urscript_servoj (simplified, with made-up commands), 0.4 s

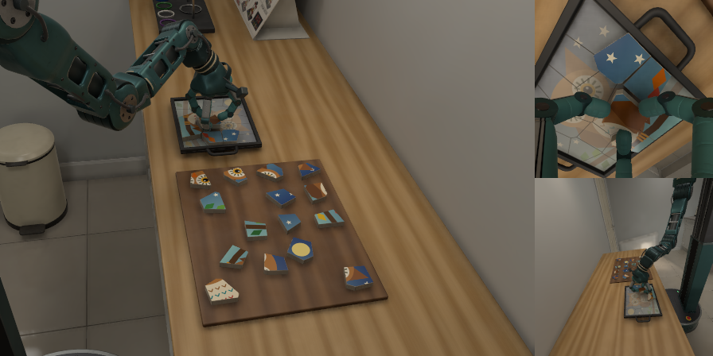R joints -62 32 70 -27 -73 -135, 373 442 40, 0 0 -100, -95 -31 0, 36, tips 0 -26 136, 24 14 136, -22 13 137. Torso joints 746. Base. Camera 346 -717 809, 12 77 -63, 99 -9 7
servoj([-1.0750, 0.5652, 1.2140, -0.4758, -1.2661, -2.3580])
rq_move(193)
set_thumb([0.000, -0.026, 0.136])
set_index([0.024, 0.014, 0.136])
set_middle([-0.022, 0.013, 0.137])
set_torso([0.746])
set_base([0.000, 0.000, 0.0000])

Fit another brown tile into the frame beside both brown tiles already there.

servoj([-1.0799, 0.5693, 1.1719, -0.4938, -1.2428, -2.3307])
rq_move(219)
set_thumb([0.000, -0.021, 0.134])
set_index([0.011, 0.006, 0.128])
set_middle([-0.009, 0.006, 0.128])
